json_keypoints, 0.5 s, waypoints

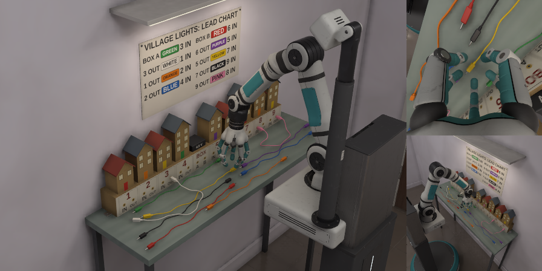R 487 -7 919, 0 12 -99, 95 -32 -4, 52, tips 0 -34 147, 32 -10 146, 20 27 147, -20 27 146, -32 -11 146. Base. Camera -800 1597 2229, 58 -64 -50, -74 -67 1
{"arm": {"points": [487.0, -21.5, 1038.6, 453.4, 4.4, 920.8, 521.1, -18.5, 918.2], "thumb": [0.0, -33.8, 146.6], "index": [31.9, -10.5, 146.3], "middle": [19.6, 27.4, 146.6], "ring": [-19.8, 27.3, 146.5], "little": [-31.9, -10.5, 146.5]}, "base": [0.0, 0.0, 0.000]}

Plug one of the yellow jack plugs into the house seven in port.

{"arm": {"points": [491.7, -15.9, 1012.6, 463.9, 8.2, 894.3, 522.4, -11.5, 892.7], "thumb": [0.0, -29.3, 146.7], "index": [27.4, -9.2, 145.8], "middle": [16.4, 23.0, 146.1], "ring": [-16.6, 22.9, 146.0], "little": [-27.2, -8.6, 146.0]}, "base": [0.7, 0.7, 0.000]}
